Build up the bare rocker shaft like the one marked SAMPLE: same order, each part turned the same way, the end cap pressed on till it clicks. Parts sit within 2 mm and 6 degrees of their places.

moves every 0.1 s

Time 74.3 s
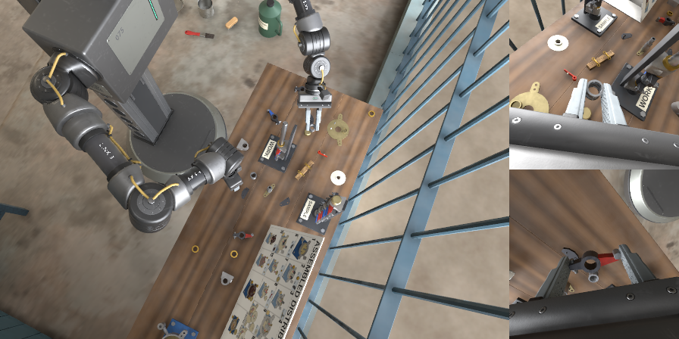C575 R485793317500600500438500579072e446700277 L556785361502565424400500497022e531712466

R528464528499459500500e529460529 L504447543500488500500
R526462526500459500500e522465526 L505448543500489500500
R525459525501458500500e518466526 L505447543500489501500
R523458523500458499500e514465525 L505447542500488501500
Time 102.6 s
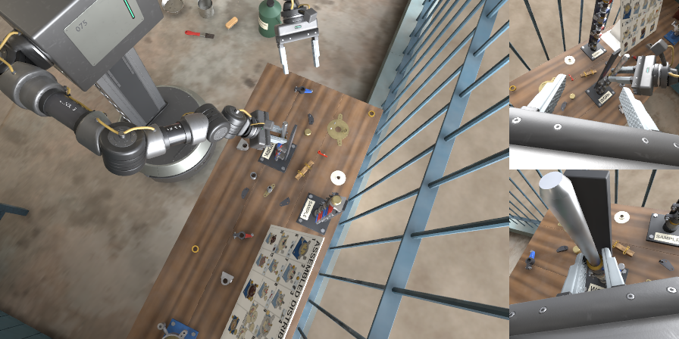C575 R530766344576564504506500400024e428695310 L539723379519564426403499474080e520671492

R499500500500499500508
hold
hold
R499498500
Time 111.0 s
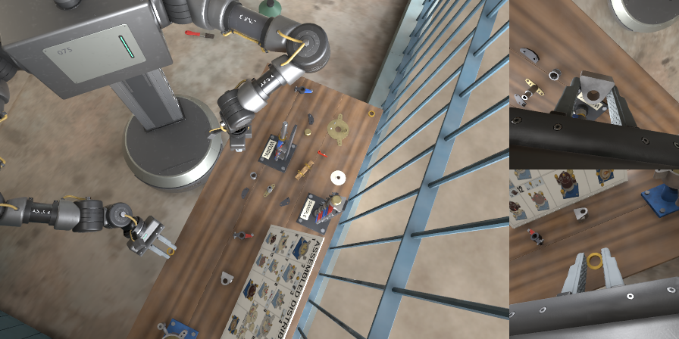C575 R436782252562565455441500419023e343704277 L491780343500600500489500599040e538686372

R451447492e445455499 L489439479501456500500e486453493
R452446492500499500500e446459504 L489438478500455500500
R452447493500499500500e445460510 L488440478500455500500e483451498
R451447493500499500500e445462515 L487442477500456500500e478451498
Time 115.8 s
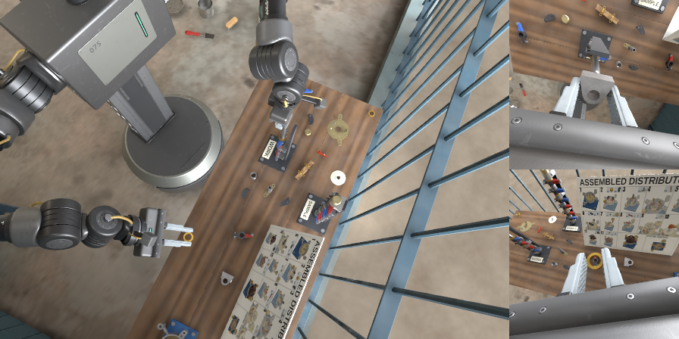C575 R465723260576565495493500400023e350667260 L527734345499600500458500409041e515650406

L514509495
L505508498
L500510500
L500513501
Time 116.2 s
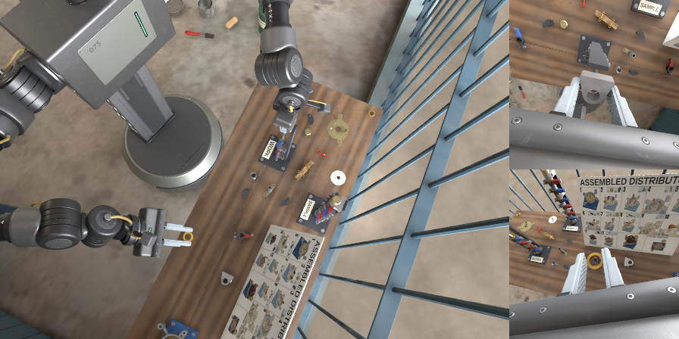C575 R465722261576565495493500400023e351667260 L529738344500600500458500409041e516653404

L500516500499500498500
L501518500497499494500
L502516500494500486500
L503513500490500478500
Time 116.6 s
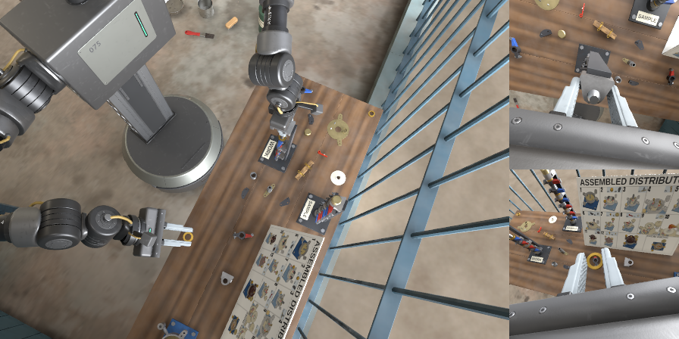C575 R465722261576565495493500400023e350667260 L529745344514599494458501409041e518656406

L503511500487500474500e500495505
L503511499486500473500
L503511500487500473500
L503512500488499472500
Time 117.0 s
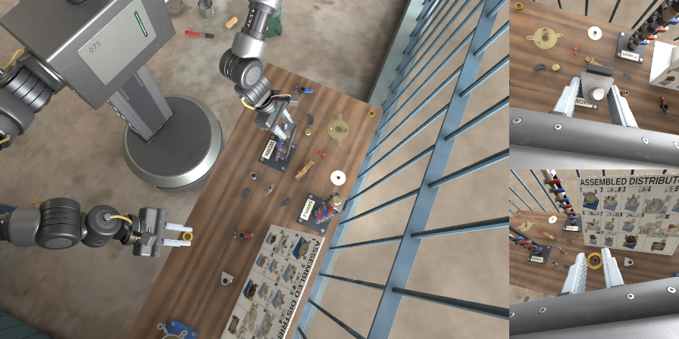C575 R465722261576565494493500400023e350667260 L530750343552582476459499409041e517656404

L503514500489499474500
L502517500491500479505
L501522500494500487500
L500530501498500496500e495525481
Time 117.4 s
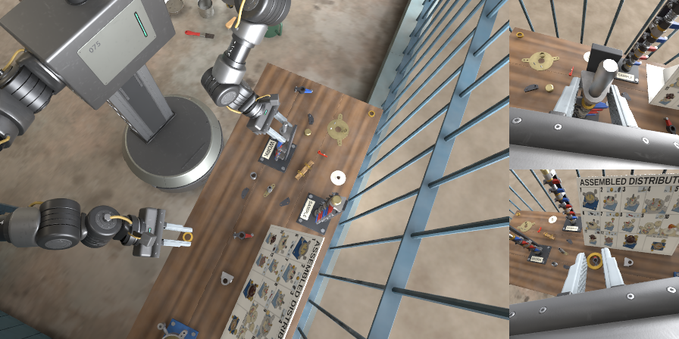C575 R465722261576565495493500400023e351667260 L531758343571562467459499409041e510665389

L500530501501500502500e502521492
L500522501
L500511501
L500504501
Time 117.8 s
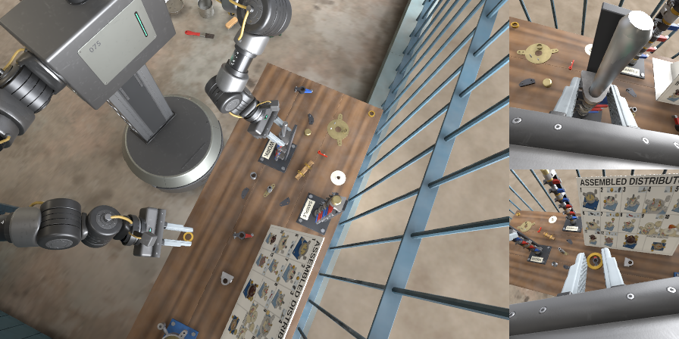C575 R465722261576565495493500400023e351667259 L531766343570564468459499409041e511671386

hold
hold
hold
R508501514 L500500500500500500510
R518502529500499500500 L498499501500500500507
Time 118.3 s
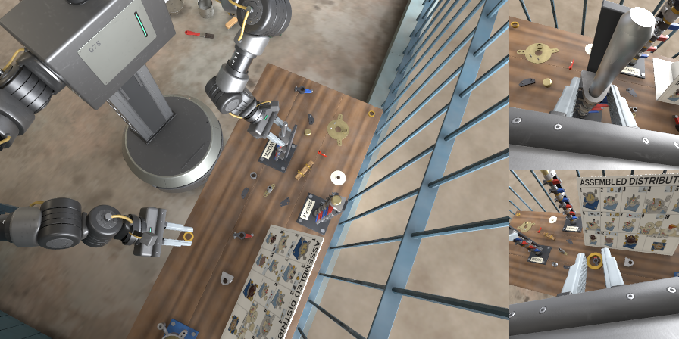C575 R466723262576564495493500400023e352666259 L531766343570564468459500409041e511672386

R528504544500498500500 L491492505
R533505552500497500500e546486505 L484484509
R534505556500497500500e553484509 L481478512500501500500e479471493
R534505556500497500500e556486512 L483473515500503500500e480464499
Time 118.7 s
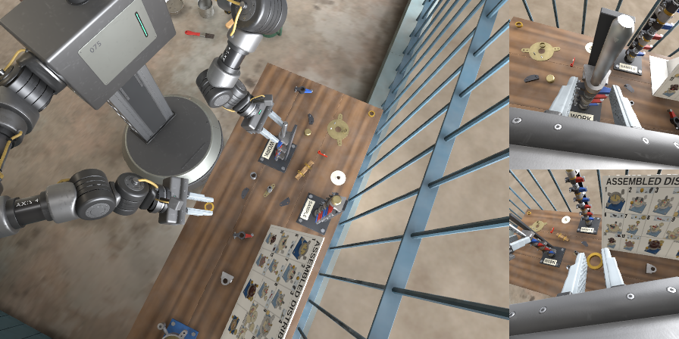C575 R479725283576565497497500400023e371661262 L525761346569565467458499409048e506665384

R534505556e558488516 L492464523501509500500e499459523
R535505557500498499500e559489521 L502456531501514500500e523460553
R536505558500497500500e558491526 L508452536500517500500e540464581
R536504558500497500500e557492530 L510450537500518500500
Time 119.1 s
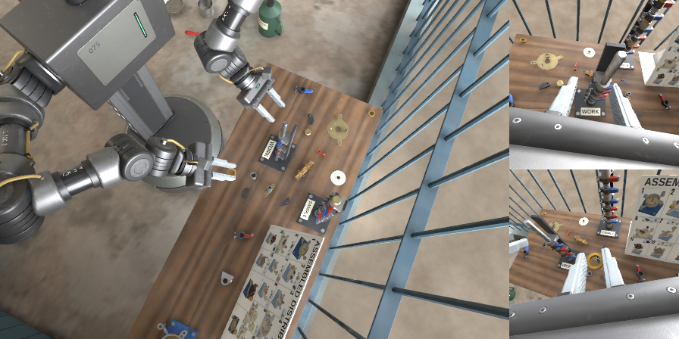C575 R493727307576565500500500400023e396656271 L524743358562565456442500418048e512648404

R534504556500497500500e554494533 L511454533500518500500
R532505554e551496536 L512458526500519500500
R531505551500498500500e547500537 L515465519500519500500
R531504548500498499500e541501537 L520472512499519500500
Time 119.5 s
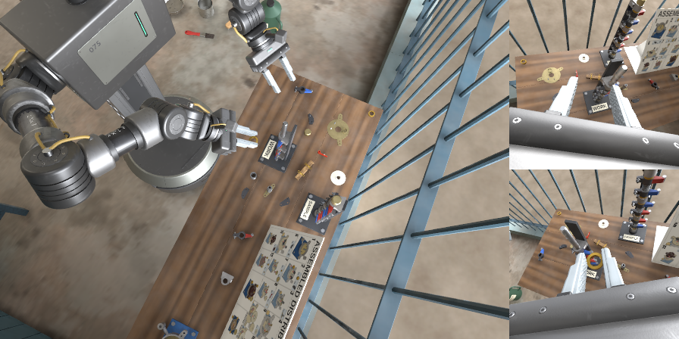C575 R508729331576565503504500400023e419655287 L529726370549565441423501437048e527650454

R525503539500498499500 L525480504499519500500
R517502528 L528487496500520500500
R508501513500499500500 L530495488500519500500
R502501503 L531502482499517500500
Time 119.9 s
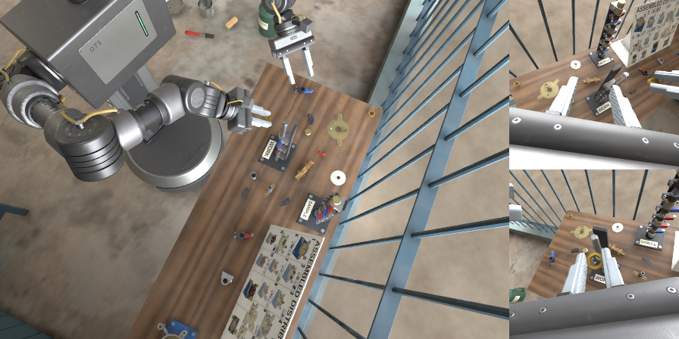C575 R516730344576564504506500400023e429655297 L540720369530565430408500461048e529666477

L527507482499513500500
L522508485499509500500
L513505492499505500500
hold
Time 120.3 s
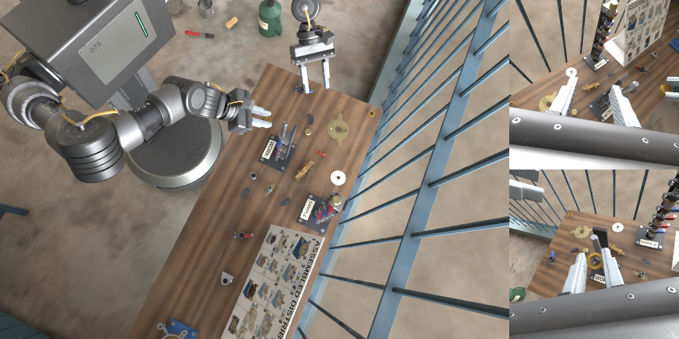C575 R516731344576564504506500400023e429655297 L550723363519565426403500475048e531671476

L500499500
hold
hold
hold
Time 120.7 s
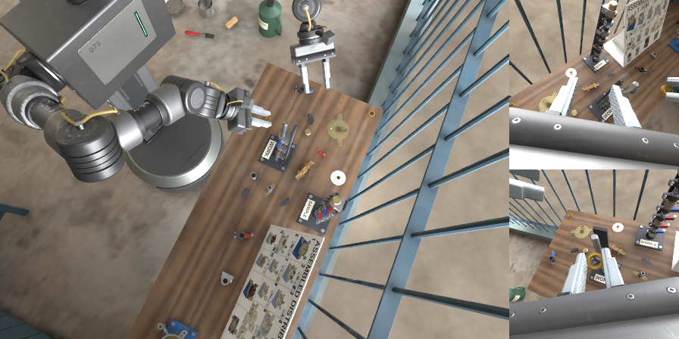C575 R516730344576564504506500400023e429655297 L550723363519564426403500475048e531671476

hold
R500500499
hold
hold
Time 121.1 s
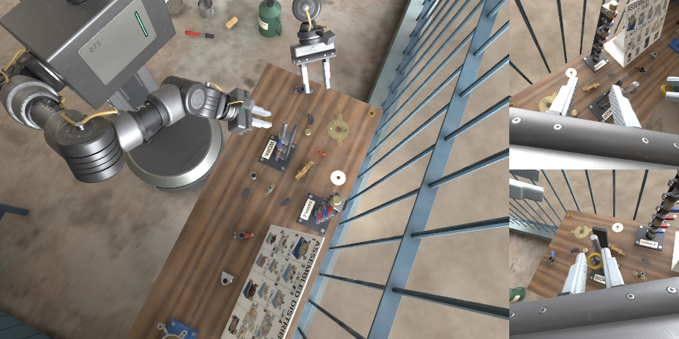C575 R516731344576564504506500400023e429656297 L550723363519564426403500475048e531671476

hold
R516502501500500500504
R530505501
R533507501
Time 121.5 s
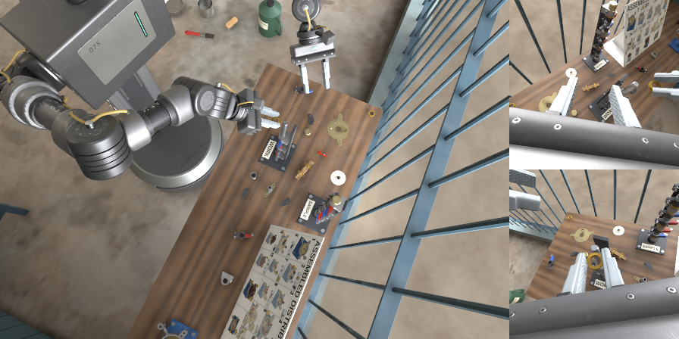C575 R524732344576565504506500400023e432658299 L550723363519564426403500475048e531671476

R527506501
R515506500
R504507500
R499511500
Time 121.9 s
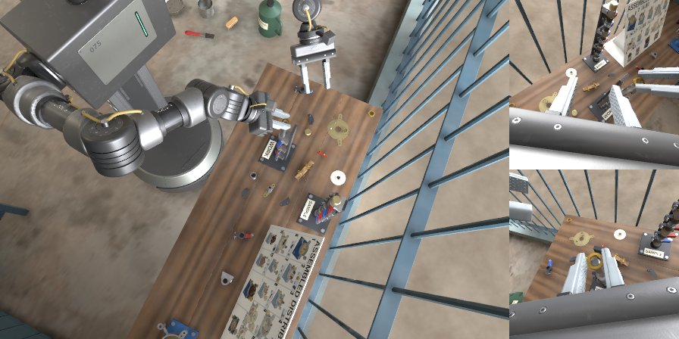C575 R529735344576564504506500400023e436663301 L550723363519564426403500475048e531671476

R499518500501500500500
R500531500e507519499
R500543500
R499543500
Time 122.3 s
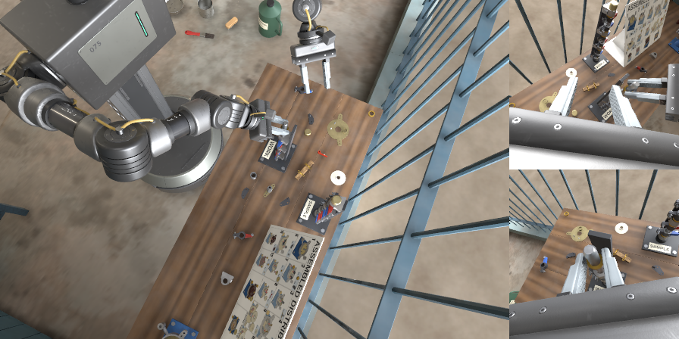C575 R530750344576565505506501400023e438671301 L550723363519564426403500475048e531671476

R499537499
R499526500
R499517500
R499508500
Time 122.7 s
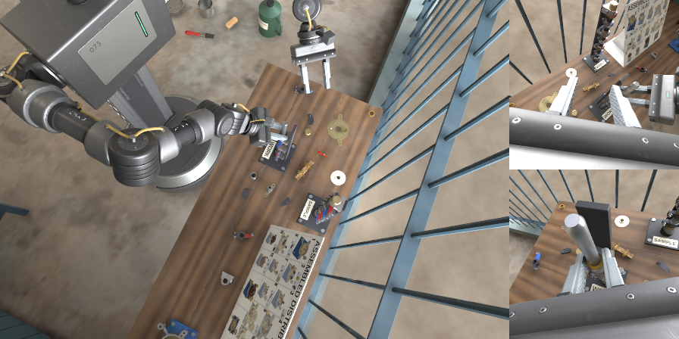C575 R529760344576565505506500400023e441680300 L550723363519564426403500475048e531671476

hold
hold
R500500500500500500510 L500510506503491501540e499492494
R498498500500500500508 L502522513507480502540e500487486
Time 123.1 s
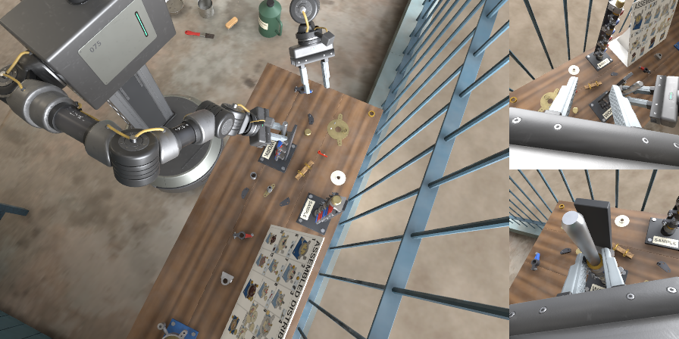C575 R529760344576564505506500400023e441681300 L550726365525567430406500466052e531670476

R489491499 L502532518509470504540
R480484498 L503538522510463506530
R475484496e488480490 L503541525510460508500
R475488493500499500508 L503542526510459509500
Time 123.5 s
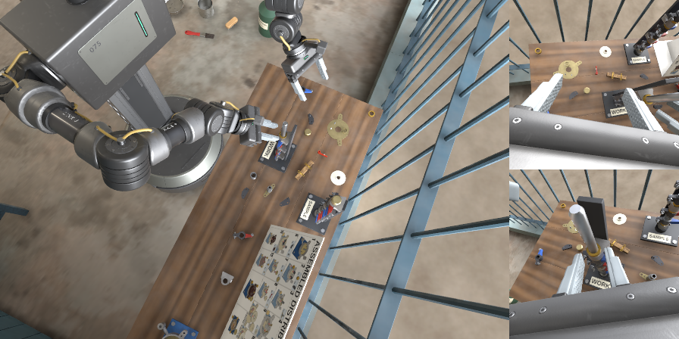C575 R521754343576564505506500400031e437675297 L551742375547579460436499423089e533664460

R478505486500496500500 L504542526509458511500e500494440
R482524478500493500500 L504542525507459512500e500502449
R482540473500490500500 L503542525504459512500e501512461
R482549473500489500500e474548463 L502543526503458513500e503520471
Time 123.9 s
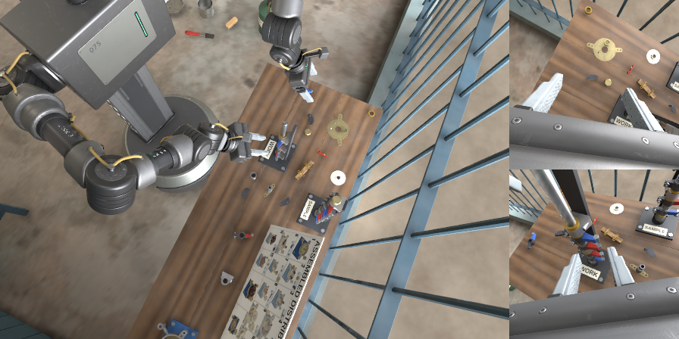C575 R513766333575564513517500402039e429681285 L553760386545589496492499400089e533665440

R483554476500488500500e473557467 L502542526501459514500e506525485
R485556480500488500500e472562474 L502541525498460513500e507528495
R487557484500489500500e477556484 L501542526496460512500
R490553487500490499500e483549493 L501541525494460512500
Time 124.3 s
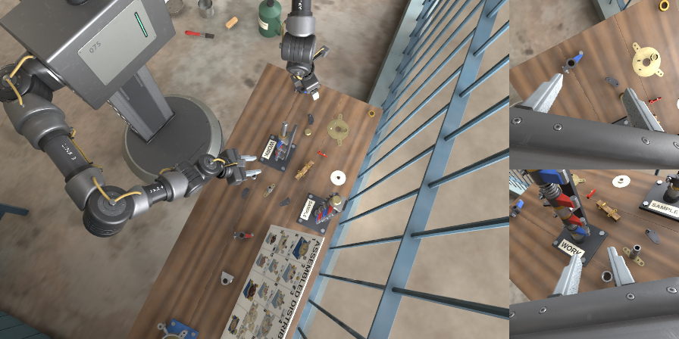C575 R507790325572565526533500406039e418705274 L553778396524596514550500414089e536677437

R493542490500492499500e486540497 L502541524492460511500
R495531493500495500500e489530499 L503541525491460510500
R498515497500497500500e496514501 L502539523490462507500
R499504499 L502535521489465505500
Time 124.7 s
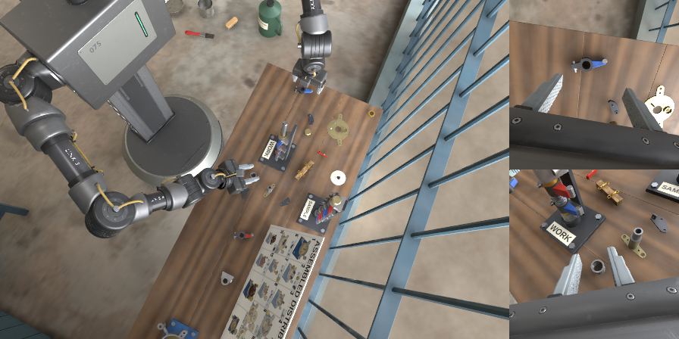C575 R505800323570564531540500408039e414717274 L554795406504600508590500456089e539691448

L502529517491472504500
L501520512493480502500
L500509505496490501500
L499503501499497500500
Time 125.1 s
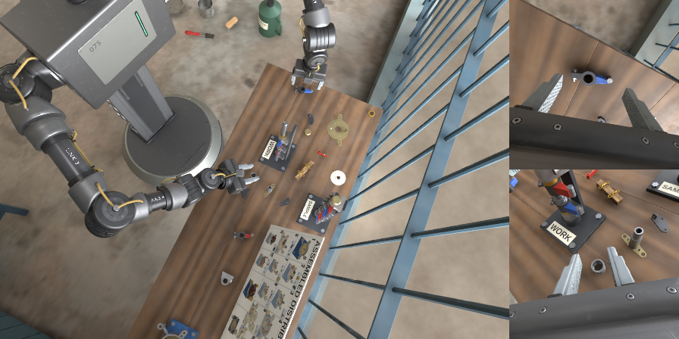C575 R505800323570564531540500408039e414717274 L554802411500600500598500480089e538699458

hold
hold
hold
hold
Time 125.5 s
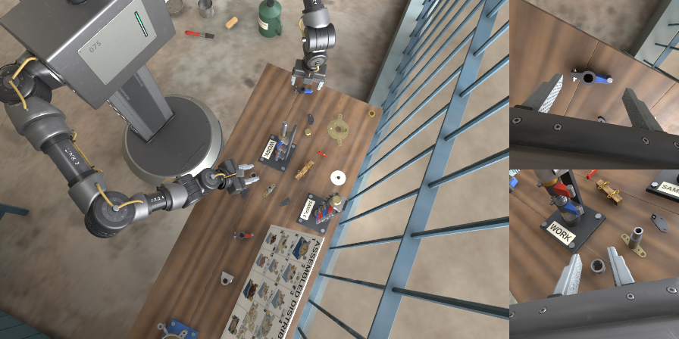C575 R505800323570564531540500408039e414717274 L554803411500600500598500479089e538699458

R500500501
R500500501 L500499500
hold
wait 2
R500511501 L498512500
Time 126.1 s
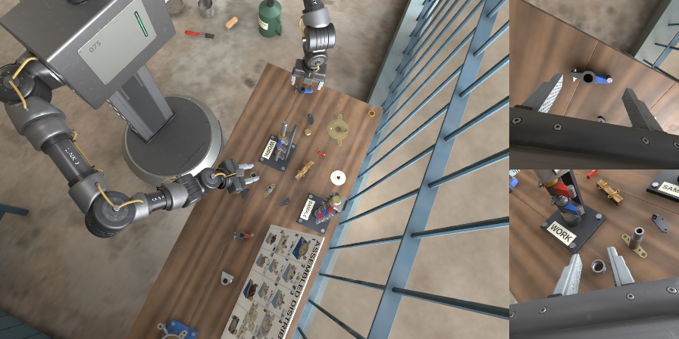C575 R505801323570564531540500408039e414717274 L554803410500600500598500479089e538699458

R500522501 L497523500499499501500
R499525500 L497526500
R500520499 L500521500
R499513500 L499514500
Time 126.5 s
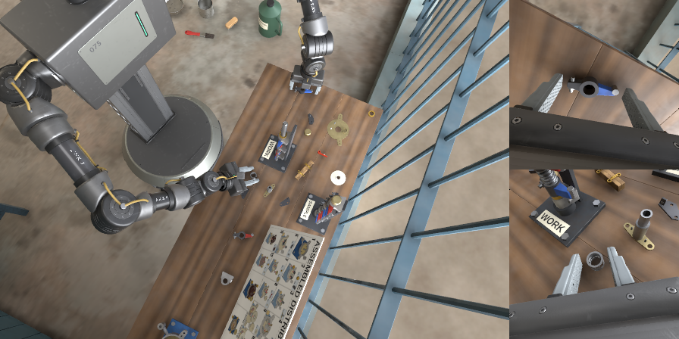C575 R505810323570564531540500408039e415724276 L554813411499600500598501480089e538705457

R499507500500500500461 L499507500500500499460
R500503500 L500502501500500500460
R501501501 L500501502500500500460
L500500501500500500460
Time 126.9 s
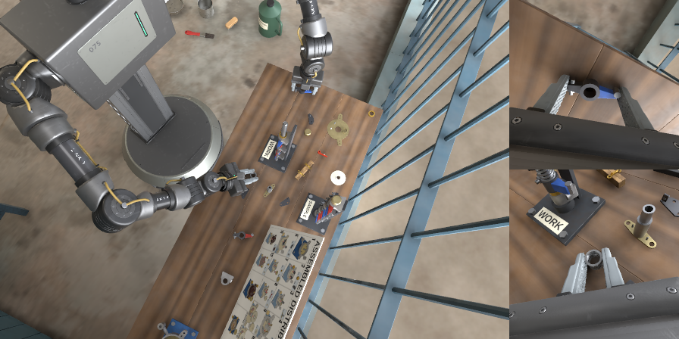C575 R506812323570564531540500408022e415726277 L554814411500600500598500480072e538706456

L500500501500500500490
R500500500 L500500501500500500490
L500500500500500500490
hold
hold
L500500500
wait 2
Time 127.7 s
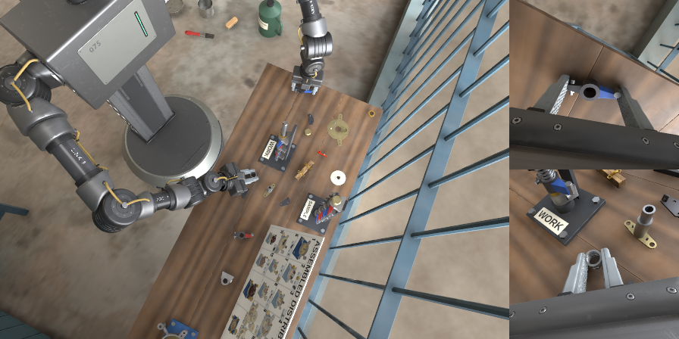C575 R506812323570564531540500408022e415726277 L554814411499600500598500480072e538706456

R499484499 L500485500
R498468497500501500500 L498469498500502500500e501480507
R492456487499503500500 L493455490500510500500e502470501
R483453477500505500500 L487450482500519500500
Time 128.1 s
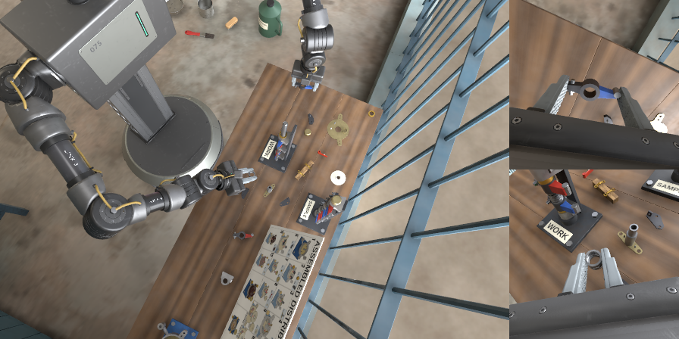C575 R503798320571565528537499407022e413718273 L552800408500600499596500471072e538699458

R477449467500507500500e470457474 L483445472500527500500
R474448461500508500500e464457475 L479444466501532500500
R473448459500509500500e459457477 L477446464501534500500
R472448459500509500500e456459481 L476447463500535500500e499480484
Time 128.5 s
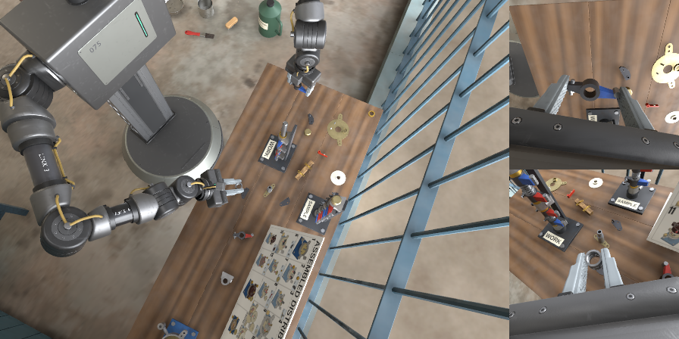C575 R492776303574564519525499403022e398700262 L543777394500600500572500430072e538684451

R472448459500509500500e455459485 L475449461500535500500e492464467
R472448459500509501500 L475452460501535500500
R471448459500509501500 L474452457500535499500
R471448458500510500500 L471455456500534500500
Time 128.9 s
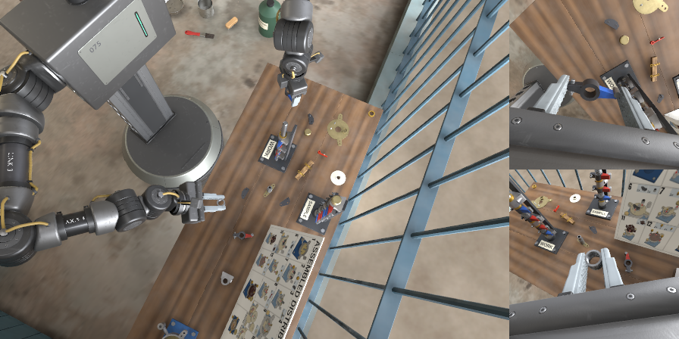C575 R480754286576564509512499401022e378684257 L533757376501600500528500404072e534669436

R473448459500509500500 L471458455500534500500e477462458
R473448460500509500500 L471459454500534500500e471459457
R473450461500509501500 L472461455500532500500e470466460
R475453462500509501500 L473464457500530500500e471473464
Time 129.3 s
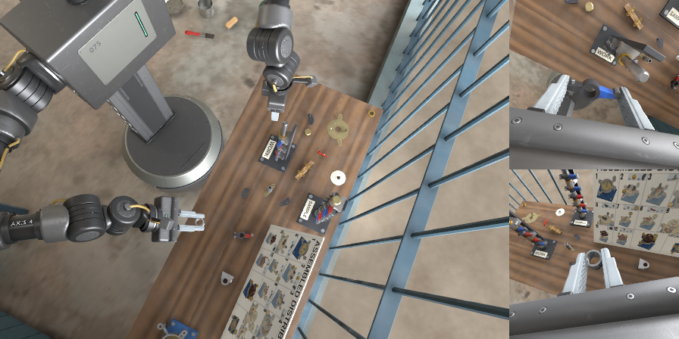C575 R469732269577564499499500400022e359672257 L520739357500600500479500402072e523654418

R480463469500507500500 L479472466500524500500e475480472
R487473479500505500500 L486481477499517500500
R494485489 L493490488499509500500
hold
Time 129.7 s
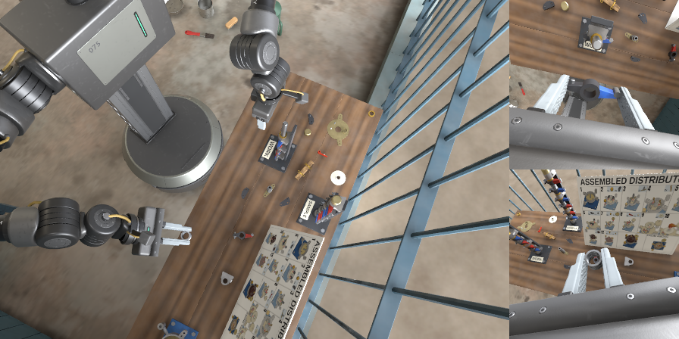C575 R464722261576564494493500400022e350668259 L515732348501600500458500409072e515647409

hold
hold
L514503494500500501507
L528505488
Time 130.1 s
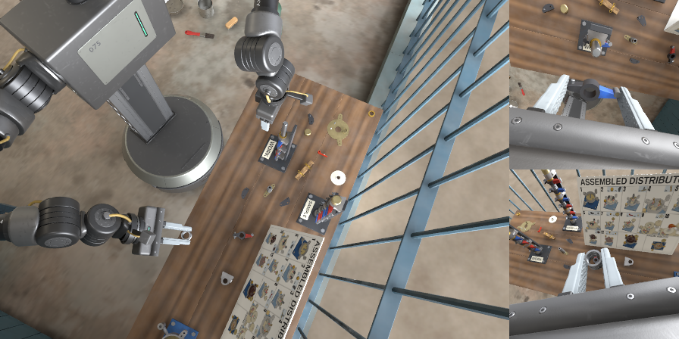C575 R464722261576564494493500400022e350668259 L519733347500600500458499409072e515648409

L531507487
L526507490
L515506495500500500500
L505507499
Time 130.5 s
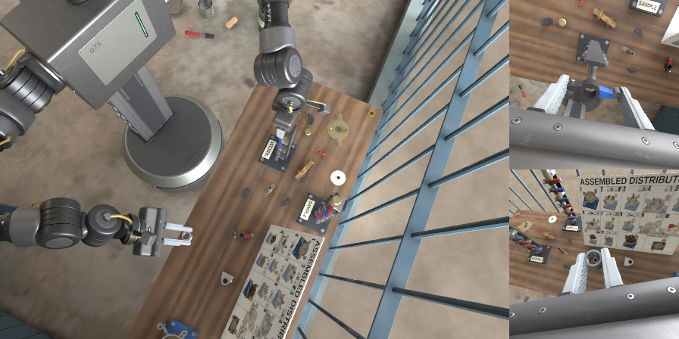C575 R465723261576565494493500400022e350668259 L528736343499600500458499409072e515652403

L500511500
L500516500500500498500
L501518500498500494500
L502516500494500487500
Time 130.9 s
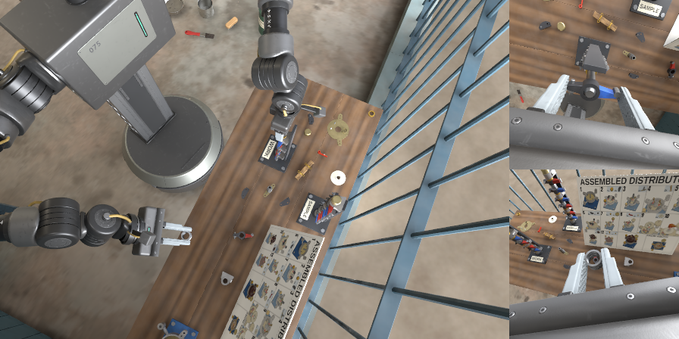C575 R464723261576564494493500400022e350668259 L528743343505600498458501409072e516655403

L502513501490500479500
L503512500487500474500e501495507
L502511500486500472500e495496496
L502511500486500471500e490501483
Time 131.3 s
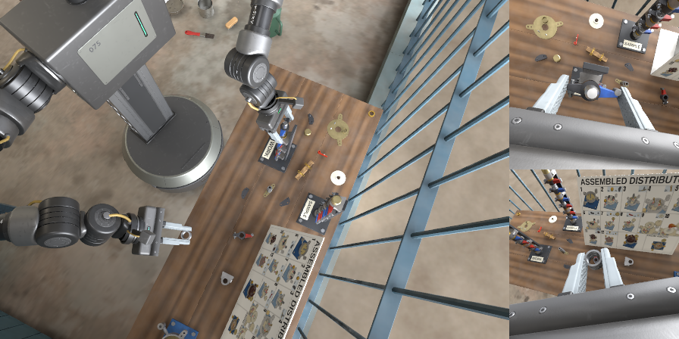C575 R464722261576564494493500400022e350668259 L529748343543588480458500409073e517654405

L502512500487500472500e484507470
L502512501488500474500
L501516501491500482500
L500521501496500490500
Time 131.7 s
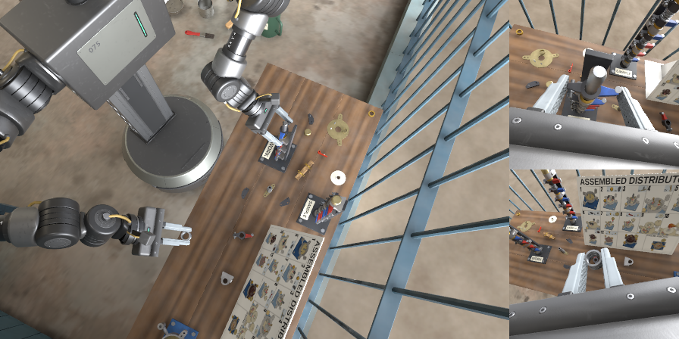C575 R464722261576564494493500400022e350668259 L529754342568566468458500409072e510660392

L500520501
L500516501
L500509501
hold
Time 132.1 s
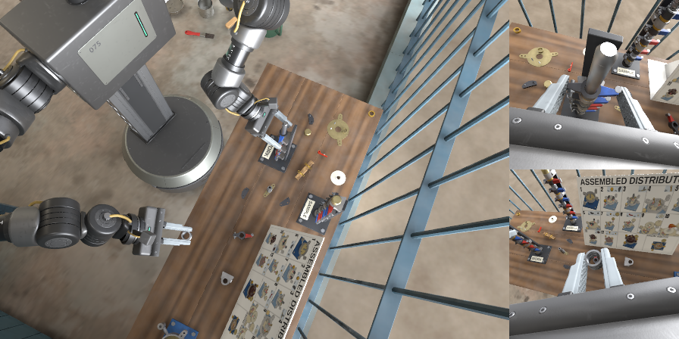C575 R464722261576564494493500400022e350668259 L529760342569564468458500409072e509666387

hold
R508501514 L500501501500500501510
R518502528500499500500e523490501 L498499502500500501508
R528503542500498500500e537486503 L491492505
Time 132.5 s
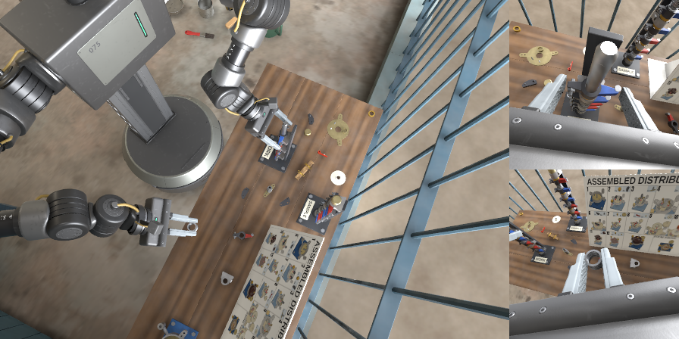C575 R469723269576565495494500400022e355666259 L529760343569565468458500409080e510666388

R533504552500498500500e547485505 L483483509e480478492
R534504556500498500500e554486508 L480477510500501499500e473467492
R534505556500497499500e558486512 L481471509500503499500e479465502
R535505556500497499500 L489459506500508500500e497461525
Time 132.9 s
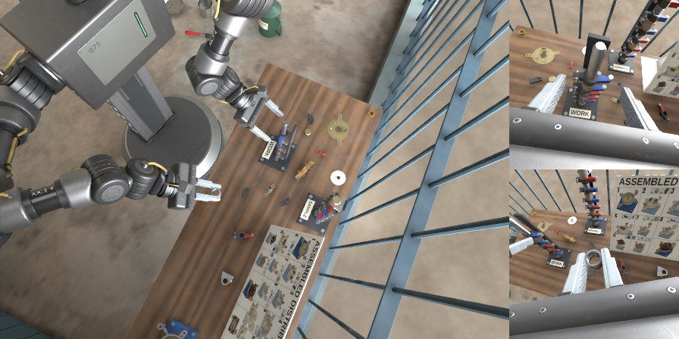C575 R484725292577564498497500400022e377660263 L520749346568565465454500411080e501654386

R536505557500497500500 L497448503500514500500e513456549
R537505558500497500500 L504443503500517500500e528463568
R537504557500497500500 L508443505500518501500
R536504556 L512448507500519500500
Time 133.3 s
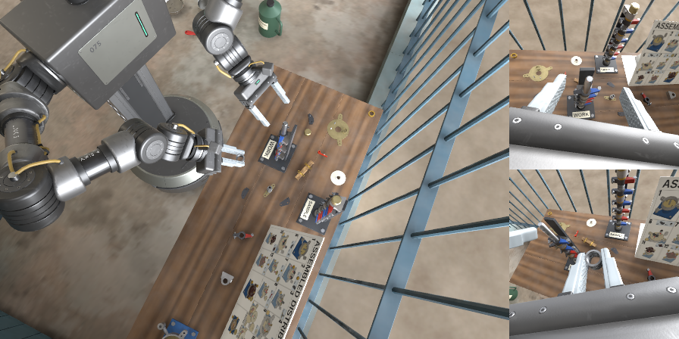C575 R499727317576564501501500400022e402655274 L522725348557565450434500425080e510639412

R534505555500498500500 L517453508499520500500
R532505552500497500500e547498538 L525465513499519500500
R531504548e541499538 L534474518499519500500
R525503539500498499500e531502531 L542489523500519500500
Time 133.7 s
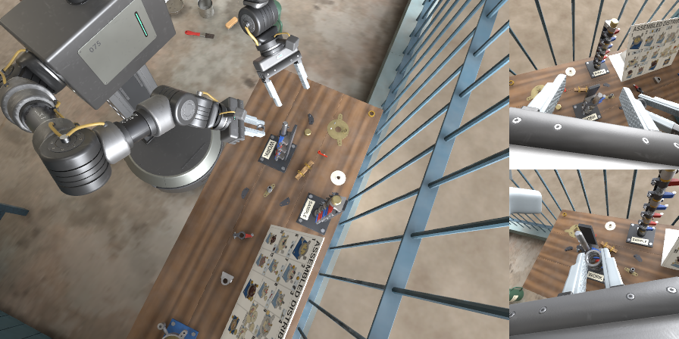C575 R513730339576565503505500400022e423655291 L534711354541565436416500446080e524645449

R517502528 L546501525500519501500
R508501513 L539514522499517500500
R502500503 L528521515499516500500e507536537
L516524508500513500500
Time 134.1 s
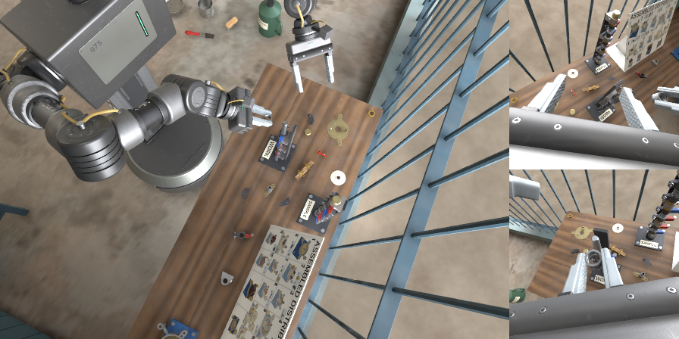C575 R516730344577564504505500400022e429656297 L549718363523565427405499469080e529663474

L507521503500509499500
L502514501499505500500
hold
L500500501500500500500
